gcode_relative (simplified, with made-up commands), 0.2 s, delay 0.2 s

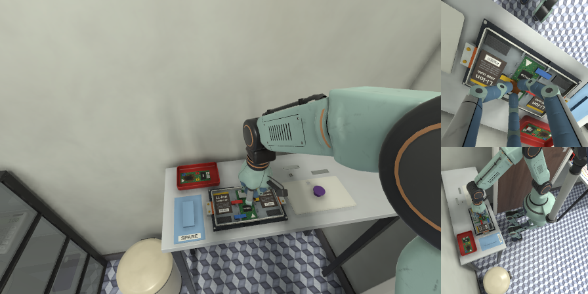R 432 148 851, 0 0 -100, -23 97 0, 14, tips 0 -12 145, 14 6 146, -15 7 146. Base. Camera 69 217 1390, 73 6 -68, 8 -100 0

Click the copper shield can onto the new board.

G91 G1 X-1.6 Y0.7 Z-1.9 A0.0 B0.0 C0.0 S0.0
